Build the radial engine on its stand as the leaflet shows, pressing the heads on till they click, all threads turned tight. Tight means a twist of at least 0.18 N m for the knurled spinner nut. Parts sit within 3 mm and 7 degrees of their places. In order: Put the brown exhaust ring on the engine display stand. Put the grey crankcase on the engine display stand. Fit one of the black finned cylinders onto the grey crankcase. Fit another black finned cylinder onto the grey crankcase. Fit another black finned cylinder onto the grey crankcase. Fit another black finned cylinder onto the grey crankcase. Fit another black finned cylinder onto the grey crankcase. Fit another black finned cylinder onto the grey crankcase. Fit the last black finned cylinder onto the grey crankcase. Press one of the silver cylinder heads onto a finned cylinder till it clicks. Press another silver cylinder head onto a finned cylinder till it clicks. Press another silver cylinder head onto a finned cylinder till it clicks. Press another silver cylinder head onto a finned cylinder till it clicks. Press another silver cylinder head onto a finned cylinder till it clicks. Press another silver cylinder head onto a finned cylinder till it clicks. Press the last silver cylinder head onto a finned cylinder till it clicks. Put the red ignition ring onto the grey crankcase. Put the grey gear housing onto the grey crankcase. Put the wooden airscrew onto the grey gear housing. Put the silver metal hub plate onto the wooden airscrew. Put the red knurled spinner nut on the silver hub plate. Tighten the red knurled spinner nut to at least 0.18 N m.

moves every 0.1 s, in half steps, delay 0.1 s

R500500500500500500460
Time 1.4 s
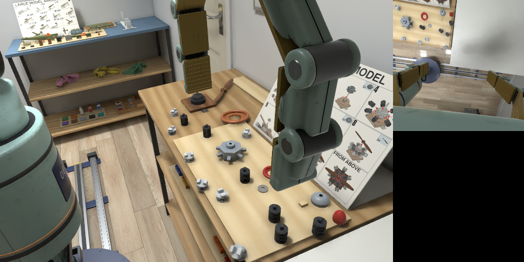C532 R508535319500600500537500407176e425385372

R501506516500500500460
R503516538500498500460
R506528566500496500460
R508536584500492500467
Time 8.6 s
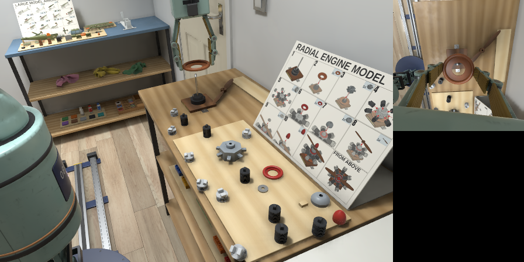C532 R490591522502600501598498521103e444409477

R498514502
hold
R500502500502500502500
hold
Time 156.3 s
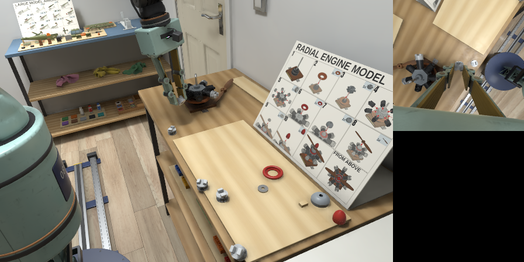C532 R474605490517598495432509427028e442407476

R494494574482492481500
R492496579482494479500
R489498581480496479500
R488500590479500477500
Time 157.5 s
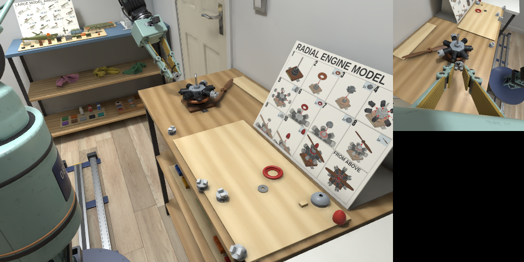C532 R465609548542573447421501438028e412443533

R511554539495508497500
R517548505500504498500
R517526493
R507508497
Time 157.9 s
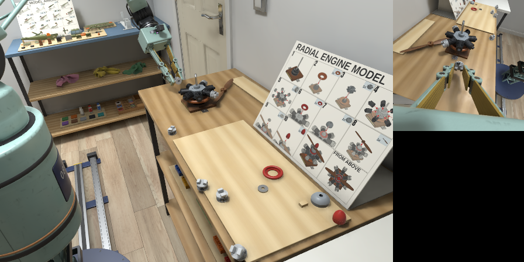C532 R467619555540570440417499444028e414461543

hold
hold
hold
hold
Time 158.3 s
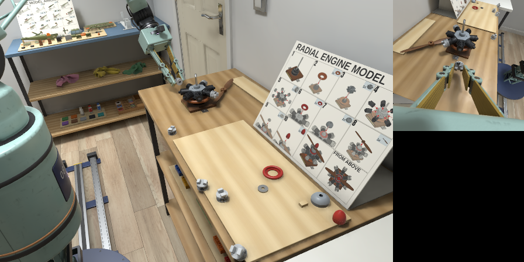C532 R467618555540570442418500443028e414460543

hold
R502500500
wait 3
R509502492498502498500
R518504486495504497500
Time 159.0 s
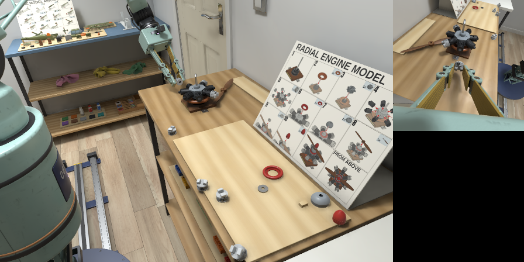C532 R468618555540570442418500443028e415461543

R522504478
R521500472
R520498468
R523500469
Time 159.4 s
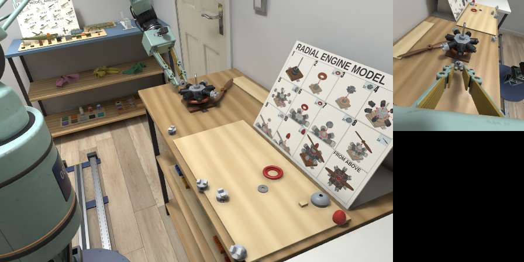C532 R472619550540569440417500445028e418461542

R518500476
R513500481
R508500486
R506500491
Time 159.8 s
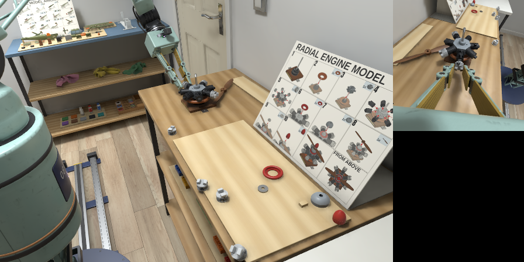C532 R476619545540569440417500445028e421459540

R505500493
R505500493
hold
hold
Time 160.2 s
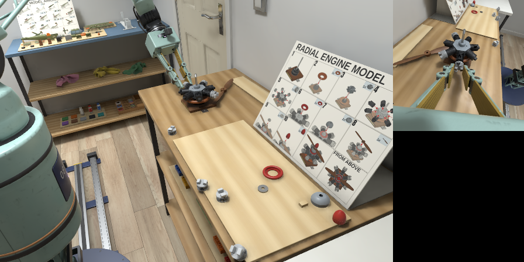C532 R476619544540569440417501445028e421459540

hold
R500502500
R497502505
R495500505502500502500
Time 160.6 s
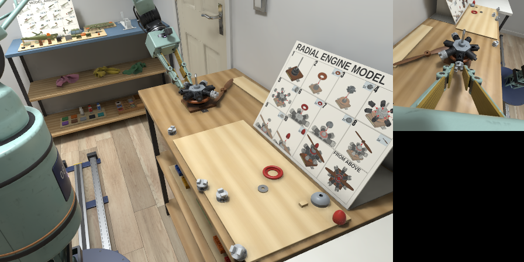C532 R476619544540569440417500445028e421459540

R496496503
R502494498502500502500
R505498495
R505500493
